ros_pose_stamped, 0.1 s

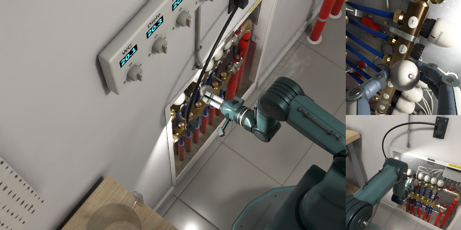R 536 -157 591, 94 -2 -34, 33 37 87, 34, tips 0 -23 121, 10 22 122, -10 27 123. Camera 145 455 2206, 25 -28 -92, -79 -62 -3
pose: {position: {x: 0.5361, y: -0.1566, z: 0.5909}, orientation: {x: 0.463, y: 0.677, z: 0.316, w: 0.477}}
gripper: {position: 0.0339}
thumb: {thumb_x: 0.0000, thumb_y: -0.0233, thumb_z: 0.1210}
index: {index_x: 0.0097, index_y: 0.0225, index_z: 0.1224}
middle: {middle_x: -0.0097, middle_y: 0.0274, middle_z: 0.1228}

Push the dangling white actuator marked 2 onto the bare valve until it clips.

pose: {position: {x: 0.5342, y: -0.1551, z: 0.6102}, orientation: {x: 0.540, y: 0.665, z: 0.340, w: 0.389}}
gripper: {position: 0.0189}
thumb: {thumb_x: 0.0000, thumb_y: 0.0184, thumb_z: 0.0940}
index: {index_x: 0.0097, index_y: -0.0122, index_z: 0.1054}
middle: {middle_x: -0.0097, middle_y: -0.0125, middle_z: 0.1049}
